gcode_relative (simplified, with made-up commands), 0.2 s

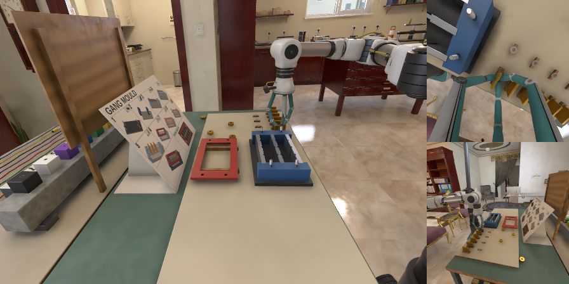R 261 -531 42, 0 0 -100, -20 -98 0, 7, tips 0 -12 200, 7 5 200, -8 5 199. Base. Camera 605 230 417, -8 -88 -47, -99 12 -6

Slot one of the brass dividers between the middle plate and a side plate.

G91 G1 X0.0 Y0.0 Z0.0 A0.0 B0.0 C0.0 S2.3
M100 (thumb) 0.0 1.9 -0.8
M100 (index) -1.6 -1.0 0.1
M100 (middle) 2.5 -1.6 -0.4
